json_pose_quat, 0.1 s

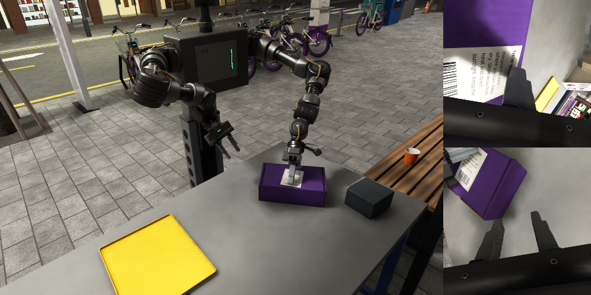R 433 -137 166, 52 30 -80, 1 -94 -34, 40. L 645 -17 93, 43 -57 -70, 42 -56 71, 0. Base. Camera 1250 -659 747, -75 43 -50, 53 84 -7
{"right": {"position": [0.433, -0.137, 0.166], "rotation": [0.167, -0.948, 0.042, -0.267], "gripper": 0.040}, "left": {"position": [0.645, -0.017, 0.093], "rotation": [0.365, 0.876, 0.290, 0.122], "gripper": 0.000}, "base": [0.000, 0.000, 0.000]}

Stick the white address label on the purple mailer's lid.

{"right": {"position": [0.433, -0.137, 0.165]}, "left": {"position": [0.637, -0.007, 0.106], "rotation": [0.363, 0.877, 0.291, 0.121]}}
